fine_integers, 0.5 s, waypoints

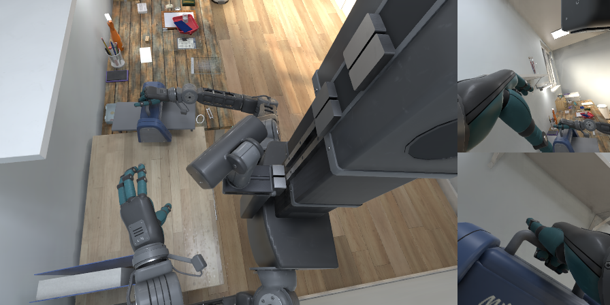R 533 -481 1059, 77 11 -63, 62 7 78, 0, tips 64 97 79, 22 39 72, 5 38 57, -11 35 63. L 344 6 1394, 3 -78 -63, -50 53 -68, 96, tips 15 12 123, 21 -106 124, 4 -106 125, -13 -107 122. Base. Camera 217 179 1935, -7 -45 -89, -100 0 8
53264,-48089,105896,15982,18169,8798,0,6371,9692,7921,2209,3877,7219,547,3752,5662,-1111,3475,6310,34397,573,139391,7150,-25756,12406,9600,1504,1197,12309,2110,-10564,12424,398,-10618,12530,-1254,-10691,12154,0,0,0

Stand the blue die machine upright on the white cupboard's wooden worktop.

53361,-36734,106789,15476,19423,8594,0,6442,9603,7995,2166,4009,6661,532,4109,5396,-1109,3553,5958,34545,461,139435,7143,-25762,12436,9600,1501,1195,12310,2112,-10562,12425,398,-10616,12531,-1257,-10690,12154,7,-1,0
